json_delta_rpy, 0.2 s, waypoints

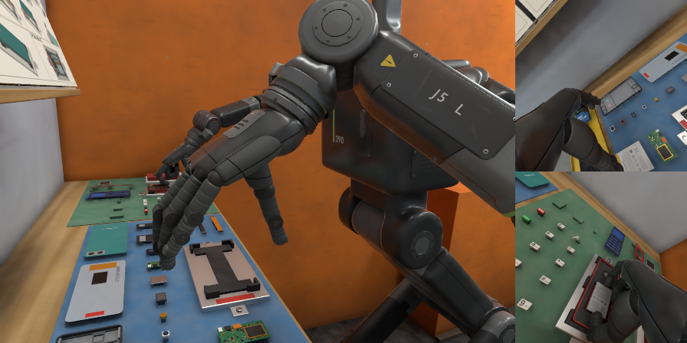R 424 -429 21, -2 2 -100, 100 4 -2, 28, tips 16 18 107, 16 77 108, 6 45 64, -10 42 57, -22 41 52. L 431 318 167, 0 0 -100, -100 0 0, 96, tips 15 12 123, 21 -106 124, 4 -106 125, -13 -107 122, -28 -104 102. Base. Camera 503 635 316, -30 -93 -23, -95 30 3

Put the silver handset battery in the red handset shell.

{"right": {"position": {"x": -0.4, "y": 0.0, "z": -6.2}, "rotation": {"roll": -0.4, "pitch": -0.5, "yaw": 0.0}, "grip": 0.13, "thumb": {"thumb_x": -1.0, "thumb_y": 4.0, "thumb_z": -1.0}, "index": {"index_x": 0.4, "index_y": -4.3, "index_z": -1.3}, "middle": {"middle_x": 0.0, "middle_y": 0.1, "middle_z": 0.0}, "ring": {"ring_x": -0.2, "ring_y": 0.3, "ring_z": -0.1}, "little": {"little_x": 0.7, "little_y": -0.9, "little_z": 0.5}}, "left": {"position": {"x": 0.2, "y": -0.1, "z": 0.0}, "rotation": {"roll": -0.1, "pitch": -0.2, "yaw": 0.0}}, "base": {"forward": 0.6, "left": -0.1, "turn_left": 0.0}}
